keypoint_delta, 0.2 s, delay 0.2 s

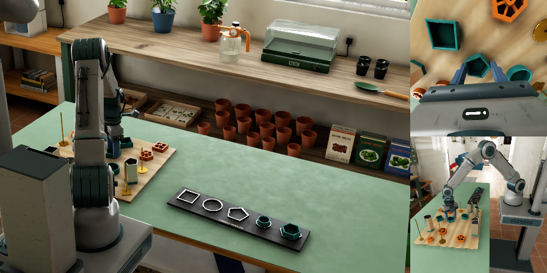R -282 1014 1659, 0 100 0, 47 0 -88, 56. Base. Camera 1047, 3 49 87, 100 -6 0

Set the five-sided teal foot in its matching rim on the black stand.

R503471498504500492495501509 B500500500
